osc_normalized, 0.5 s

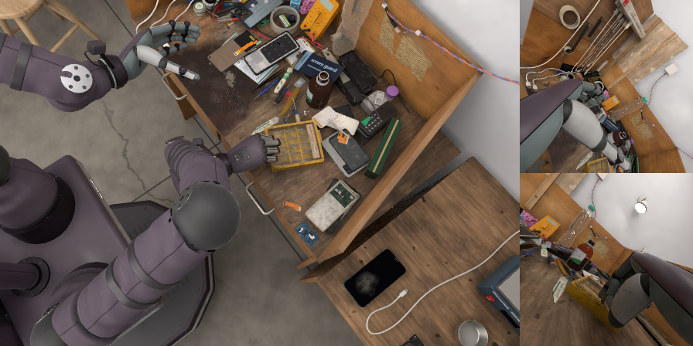R 622 -59 35, 69 -14 -71, 69 -14 71, 0, tips 22 46 89, 16 43 140, 6 35 80, -9 32 70, -22 32 63. L 543 122 310, 80 -55 -23, -51 -84 19, 114, tips 15 24 137, 21 -109 141, 4 -109 141, -13 -110 136, -28 -111 118. Camera 379 -331 961, 17 24 -95, 80 -60 0

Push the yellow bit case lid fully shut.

[-0.001, 0.000, 0.064, -0.002, -0.017, 0.000, 1.00, 0.000, 0.000, 0.000, 0.000, 0.000, 0.000, 0.000, 0.000, 0.000, 0.000, 0.000, 0.000, 0.000, 0.000, 0.000, 0.000, 0.000, 0.000, 0.000, 0.000, 0.000, -1.00, 0.000, 0.000, 0.000, 0.000, 0.000, 0.000, 0.000, 0.000, 0.000, 0.000, 0.000, 0.000, 0.000, 0.000, 0.000]
